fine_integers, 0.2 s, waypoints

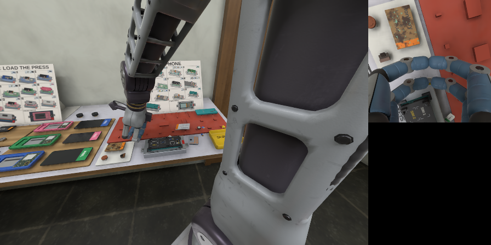R 733 30 45, 28 12 -95, 68 -73 11, 0, tips 18 -7 130, 18 6 130, -18 9 131, -18 -9 131. Base. Head -41 34. Camera 313 132 368, 63 -54 -56, -66 -76 0
73328,2957,4511,-28714,-11517,-4924,0,1844,-720,12988,1842,647,12973,-1842,919,13125,-1842,-947,13106,0,0,0,-7143,5918

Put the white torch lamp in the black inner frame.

68993,-246,5678,-27713,-13444,-4142,0,1844,-628,12947,1842,476,12835,-1842,519,12917,-1842,-546,12894,-1,-9,-3,-7135,5926
